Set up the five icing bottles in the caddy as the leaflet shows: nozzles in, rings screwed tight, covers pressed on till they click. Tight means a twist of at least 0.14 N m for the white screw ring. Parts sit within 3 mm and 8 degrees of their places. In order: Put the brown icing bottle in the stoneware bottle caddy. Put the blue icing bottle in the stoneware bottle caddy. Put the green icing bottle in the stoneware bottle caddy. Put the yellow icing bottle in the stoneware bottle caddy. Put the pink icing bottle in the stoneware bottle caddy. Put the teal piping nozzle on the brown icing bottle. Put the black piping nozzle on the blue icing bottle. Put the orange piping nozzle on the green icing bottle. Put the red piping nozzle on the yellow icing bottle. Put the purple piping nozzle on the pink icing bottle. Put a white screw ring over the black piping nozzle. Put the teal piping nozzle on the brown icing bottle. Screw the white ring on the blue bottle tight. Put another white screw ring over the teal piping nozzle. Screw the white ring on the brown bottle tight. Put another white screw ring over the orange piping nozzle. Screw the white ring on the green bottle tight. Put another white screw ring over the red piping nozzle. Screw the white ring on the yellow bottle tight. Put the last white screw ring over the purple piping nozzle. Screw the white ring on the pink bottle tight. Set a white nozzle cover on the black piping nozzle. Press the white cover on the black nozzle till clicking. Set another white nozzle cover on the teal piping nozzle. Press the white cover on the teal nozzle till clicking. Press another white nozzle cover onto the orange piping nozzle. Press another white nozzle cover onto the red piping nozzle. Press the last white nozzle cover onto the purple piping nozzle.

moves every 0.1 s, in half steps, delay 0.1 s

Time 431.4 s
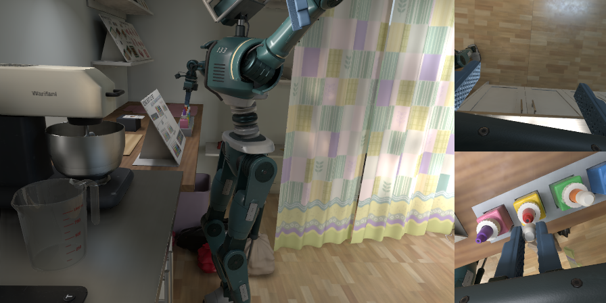C517 R444571718485599502512500599015e525515702 L538482432532595498492500400110e564452490

R488506500
R490506499
R494508501
R498510501
R500512500
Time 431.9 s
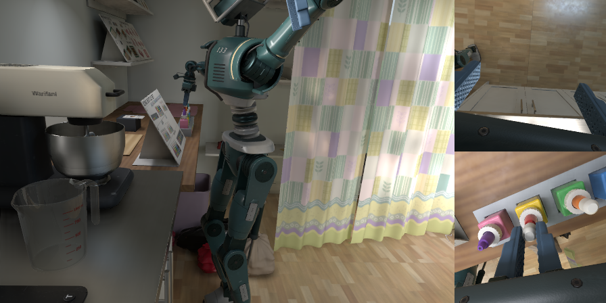C517 R441573718485599502512500599015e523515703 L538482432532595498492500400110e564452490

R500512500
R500510500
hold
hold
hold
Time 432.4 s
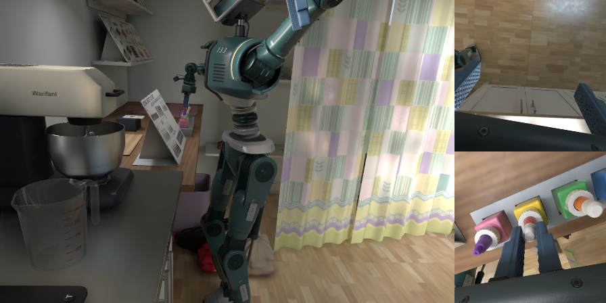C517 R441575718485599502512500599015e523516703 L538482432532595498492500400110e564452490

R500504500
R502510499498500501500
R502514499
R502518499
R502524499
R502526499e495496503
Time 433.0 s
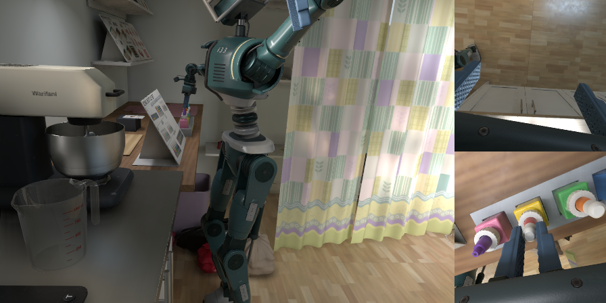C517 R441576718484599502512500599015e523516703 L538482431532595498492500400110e564452490

R503526501
R503524501
hold
hold
R499502503500500500500
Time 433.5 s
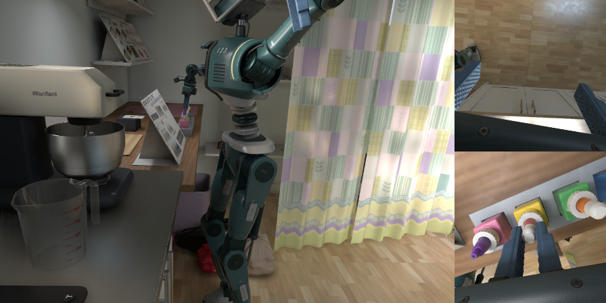C517 R441577718483599502512500599015e523515703 L538483431532595498492500400110e564452490

hold
hold
hold
R500500500
hold
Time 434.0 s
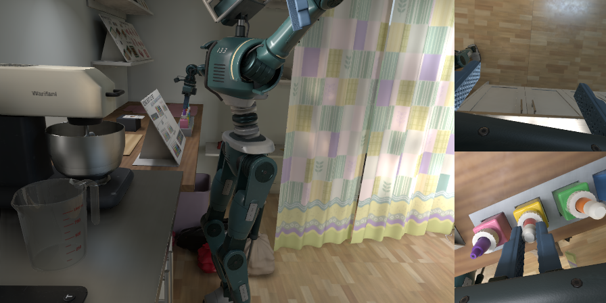C517 R441577718483599502512500599015e524515703 L538482431532595498492500400110e564452490

hold
hold
hold
R500500500500500500510
hold
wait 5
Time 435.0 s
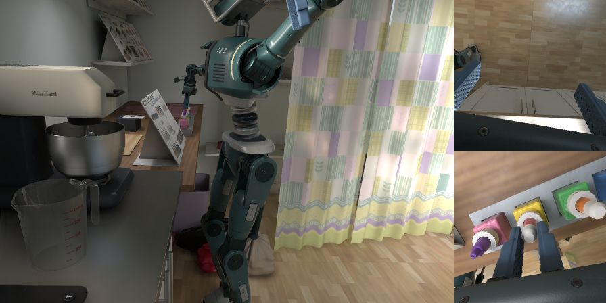C517 R441577718483599502512500599022e524515703 L538482432532595498492500400110e564452490

hold
R500492500499500498500
R500476500
R490460494
R476450486
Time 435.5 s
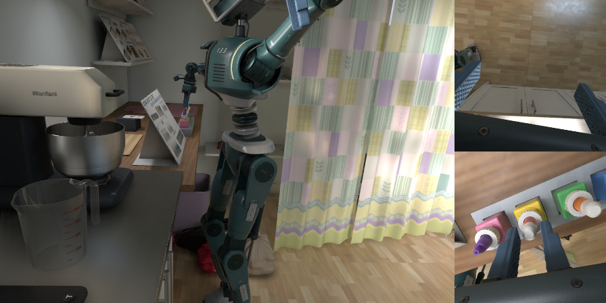C517 R441574718484599502512500599025e523514703 L538482432532595498492500400110e564452490

R452456476500498500500e457492522
R428472465499496498500e426498532
R411490456500496496500e406494536
R407502449500498496500e401494532
R412512444500498496500e399494524
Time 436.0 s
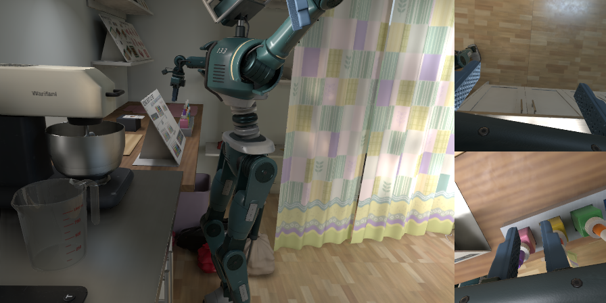C517 R424566710486599501509500600025e510511710 L538482432532595498492500400110e564452490

R415516442e401496516
R416522439501496497500e397496509
R419524437500496496500e398498502
R422526434498496497505
R425528432499498498500
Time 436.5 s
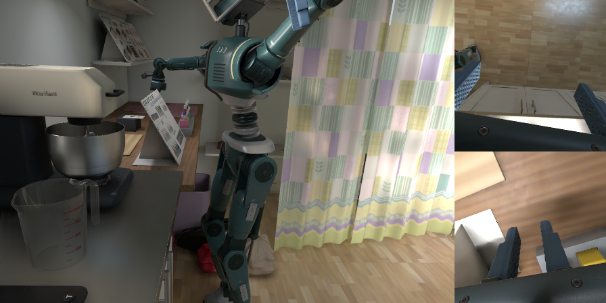C517 R402571694490600500507500600025e482510714 L538482432533595498493500400110e564452490

R431530429501496497500
R431530426501496497500
R435532424498498497500
R437534420498498497500
R442534420501496497500
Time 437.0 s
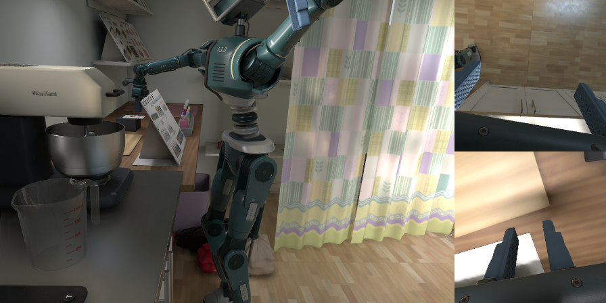C517 R383580675493600500504501600030e455508708 L538482432532595498492500400110e565452490

R444536416501496497500
R448536415
R451536413499498498500
R456536412500496496500
R457536410
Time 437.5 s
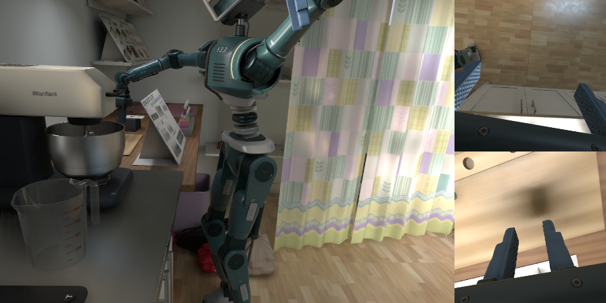C517 R369589653496600500502500600030e432509693 L538482432532595498492500400110e565452490

R459536410499496498500
R464534410499496498500
R470532421501498497500
R478528432
R483520450500498500500e477508451
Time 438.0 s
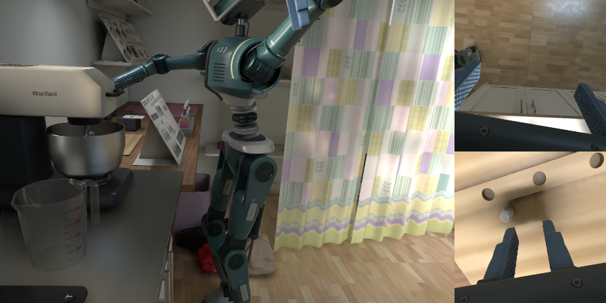C517 R359598630500600500499500600030e417515672 L538482432532595498492500400110e565452490

R490512466
R494506481
hold
hold
hold
R499516503499500498500
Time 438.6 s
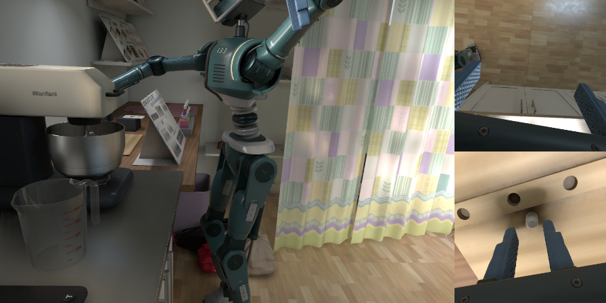C517 R357601624500600500498500600030e414517664 L538482432532595498492500400110e564452490

R497534504
R499540503
R498530501
R500516500
hold
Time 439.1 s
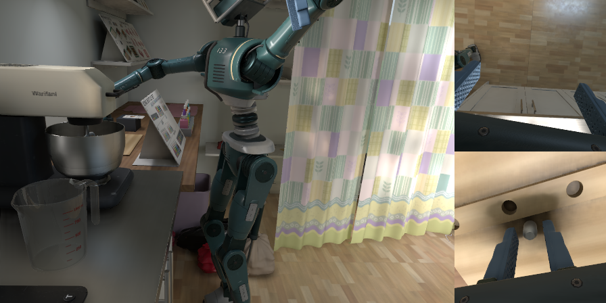C517 R357608624501600499498501600030e413521662 L538482432532595498492500400110e564452490

R500502500
R500500500500500500478
R500500500
hold
hold
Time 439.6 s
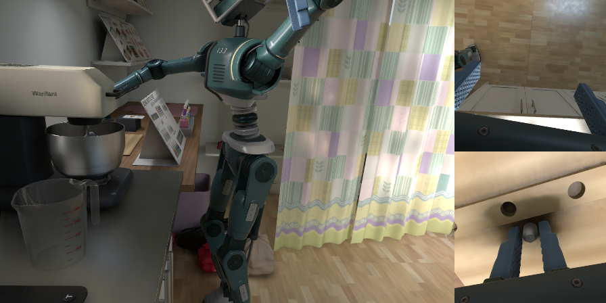C517 R357608624500600499498501600017e413521662 L538482432532595498492500400110e564452490

hold
hold
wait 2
R501486511
R504470523
R508460551
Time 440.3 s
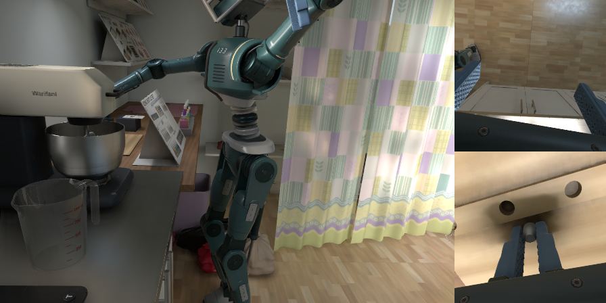C517 R357607626500600499498501600015e414520663 L538482432533595498492500400110e564452490

R514460575
R519460592
R526464596
R531466597
R535466595
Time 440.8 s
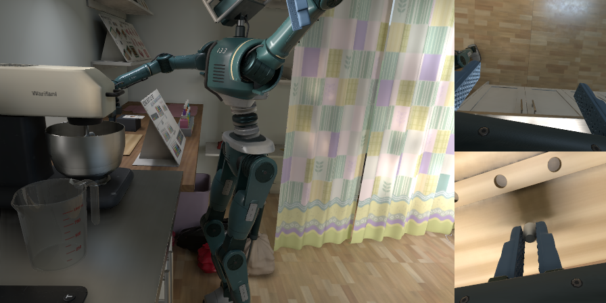C517 R362596647500600499498501600015e421514680 L538482432532595498493500400110e564452490

R540466592
R546468591
R553470587
R558470584
R563470580
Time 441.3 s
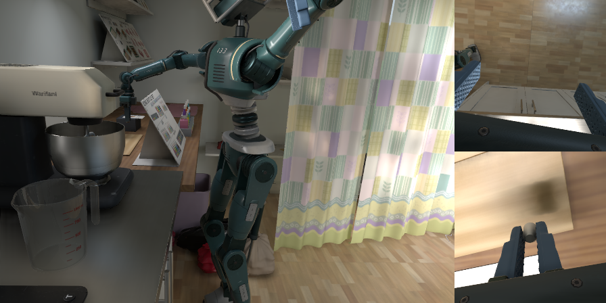C517 R375588670500600499498501600015e438510698 L538482432532595498493500400110e564452490

R570470576
R576472567
R582472562
R586474555e599502530
R590474551e604504522
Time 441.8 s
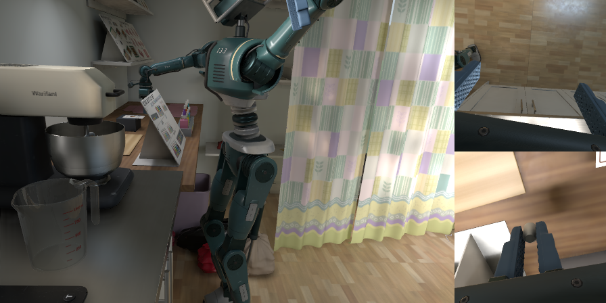C517 R395580689500600499498501600015e462508710 L538482432532595498493500400110e564452490

R595476543e605504517
R598478537e608502509
R602480530e610504501
R600480524e608500493
R599484518e609494485
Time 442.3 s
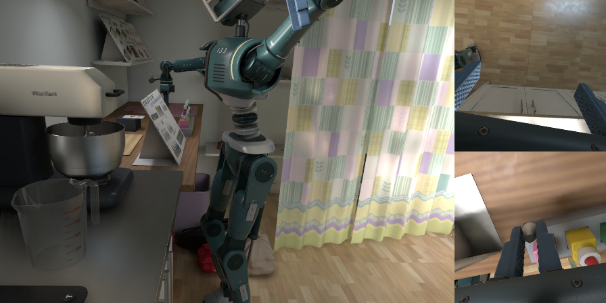C517 R420574699500600499498501600015e490509713 L538482432532595498492500400110e564452490

R597486515e602494478
R583490509e585494476
R566494504500500500500e569494476
R547500502e547494481
R528502501e532500487
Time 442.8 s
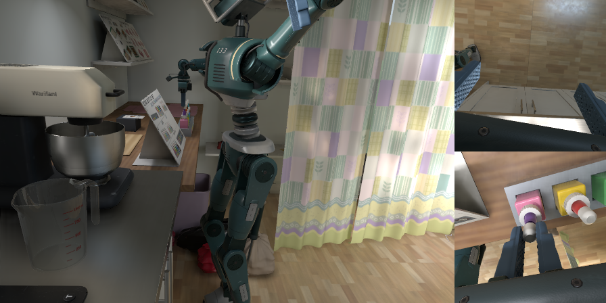C517 R442571701500600500498500600015e515508708 L538482432532595498492500400110e564452490

R513504499
hold
hold
hold
R497500502
R494504501
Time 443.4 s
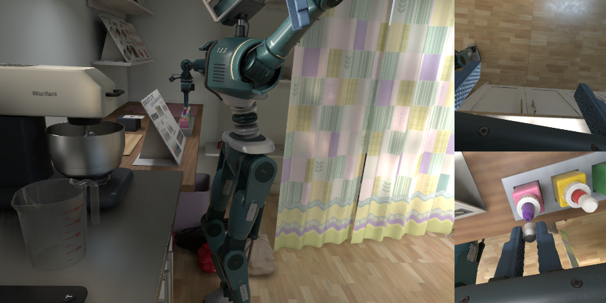C517 R445572701500600500498501600015e519508706 L538482432532595498492500400110e564452490

R491506500
R490506499
R490506499
R495510498
R500512500
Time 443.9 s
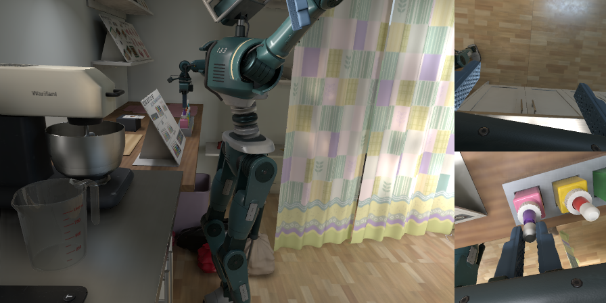C517 R442573701500600500498500600015e517508707 L538482432532595498492500400110e564452490

R500512500
R500510500
hold
hold
hold
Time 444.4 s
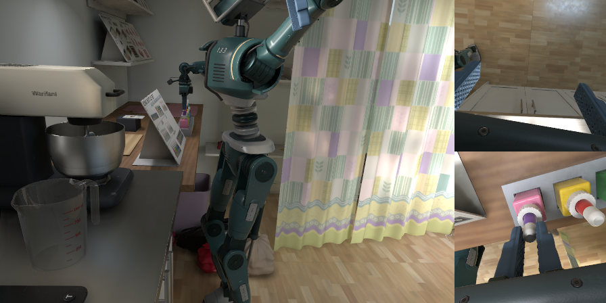C517 R442575701500600500498500600015e516508707 L538482432532595498492500400110e564452490

R503504501
R503508501
R502514499
R500520500
R501524502
R503526501
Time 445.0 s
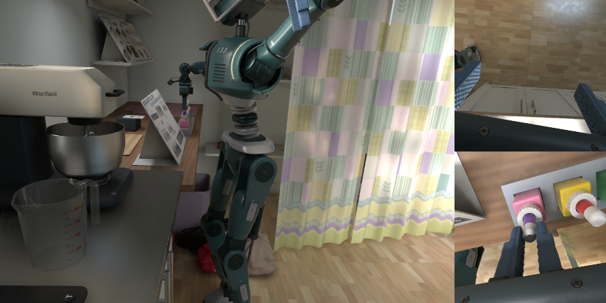C517 R442576701500600500498500600016e516508707 L538482431532595498493500400110e564452490

R503524501
hold
hold
hold
R499502503500500500500
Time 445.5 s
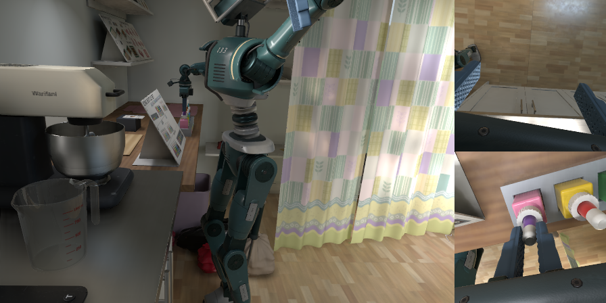C517 R443578701500600500498500600016e516508707 L538483431532595498492500400110e564452490

hold
R498502501
hold
R500500500
hold
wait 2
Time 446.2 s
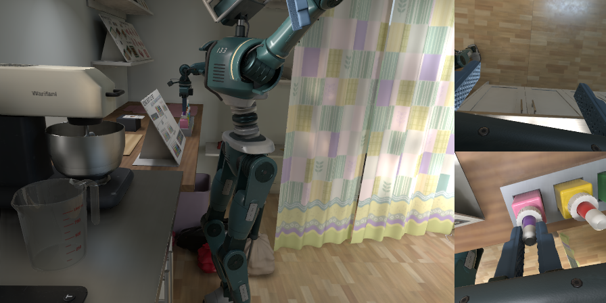C517 R442578701500600500498500600015e516508707 L538482432532595498492500400110e564452490

hold
R500500500500500500510
hold
hold
hold
R500490500
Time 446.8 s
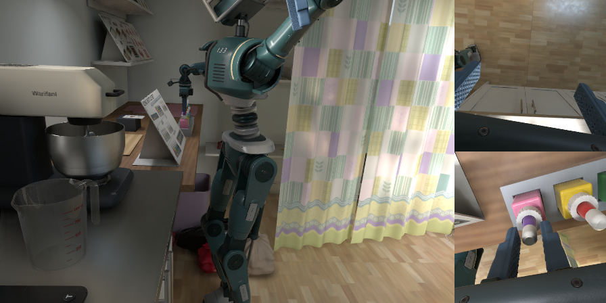C517 R442578701500600500498500600025e516508707 L538482432532595498492500400110e564452490

R503474501
R498452508
R484430520e491494505
R472420536499500498540e478494510 Le500498500
R461420549500500500540e462490514 Le498500501
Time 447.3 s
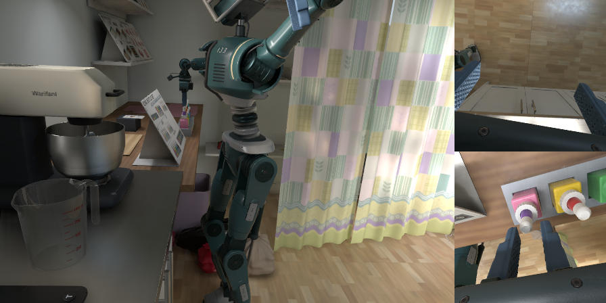C517 R442570702499600500498500600025e516506707 L538482432532595498492500400110e564452490

R453424560500500500540e450490517
R449428565502500499540
R447432569502500499540
R447436569500500500533
R448438570e434464509
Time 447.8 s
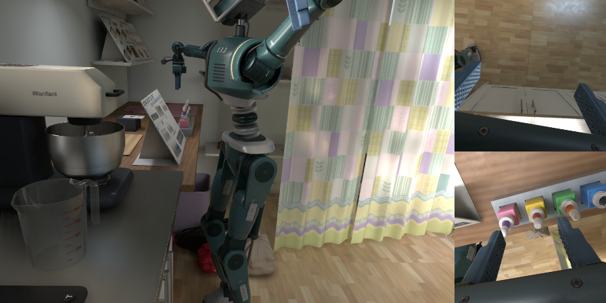C517 R430548718500600500498500600066e504503711 L538482432532595498493500400110e564452490

R448442568502500499500e436452504
R452450561e438458500
R458458553e442468498
R469470543e457480497
R478480531e469486497
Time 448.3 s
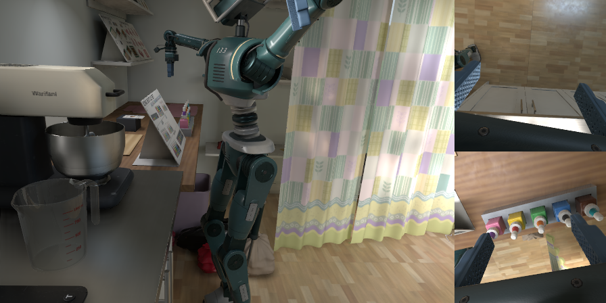C517 R417533735500600499498501600090e487494713 L538482432532595498492500400110e564452490

R488490516e483492498
R494496506
hold
R501500502
hold
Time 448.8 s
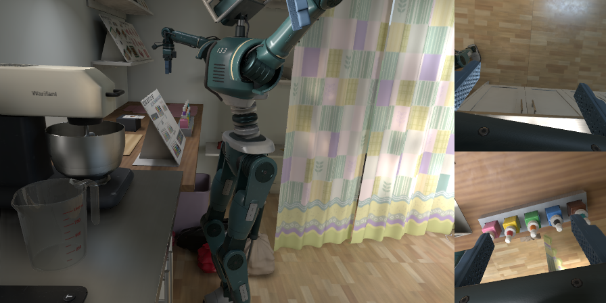C517 R414531739500600500498500600090e482492712 L538482432532595498492500400110e564452490

R502496495500500500520
R503490480
R502484471e511480496
R503482469e509472495
R503484476
hold
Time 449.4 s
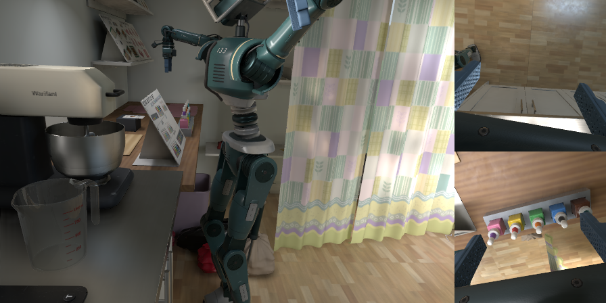C517 R415528734500600500498500600110e484489711 L538482432532595498492500400110e564452490

hold
hold
hold
hold
hold
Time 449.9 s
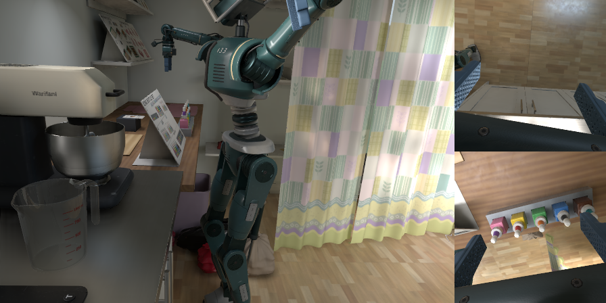C517 R415527733500600500498500600110e485488711 L538482432532595498492500400110e564452490

hold
hold
hold
hold
hold
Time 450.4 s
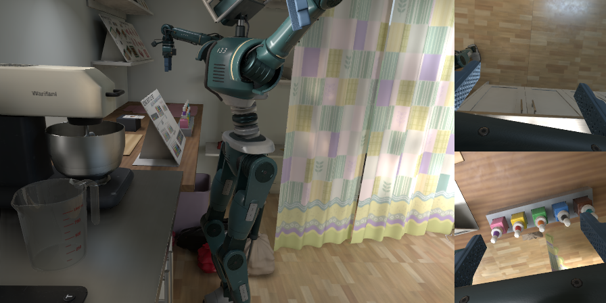C517 R415527733500600500498500600110e485488711 L538482432532595498492500400110e564452490

done
